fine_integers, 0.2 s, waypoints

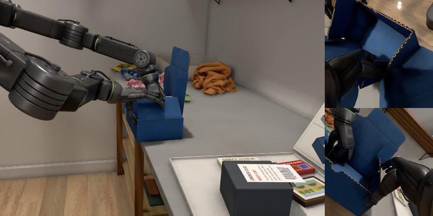R 555 -87 88, 53 5 -84, 84 6 54, 81, tips 12 -14 101, 16 92 103, 3 91 104, -10 86 102, -24 86 87. L 627 89 24, 25 27 -93, -2 96 27, 15, tips 19 -40 102, 19 -51 103, 3 -85 104, -10 -90 103, -22 -83 88. Base. Camera 331 -1029 390, 26 92 -28, 96 -27 3
55499,-8684,8796,18423,19792,5865,8060,1204,-1357,10134,1551,9160,10309,320,9075,10402,-1039,8644,10204,-2358,8614,8651,62660,8860,2399,183,28605,3995,1544,1857,-4015,10207,1890,-5115,10286,292,-8524,10392,-1021,-9027,10258,-2215,-8343,8821,0,0,0

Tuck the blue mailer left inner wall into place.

56162,-7843,8155,18977,20443,4845,7178,1303,-888,10253,1769,8392,10538,319,8856,10467,-1035,8299,10202,-2361,8371,8789,62551,8984,1363,274,28716,4298,34,1812,-6175,8932,1746,-3650,9656,668,-9633,10273,-1021,-9024,10262,-2541,-8132,8946,-16,1,0
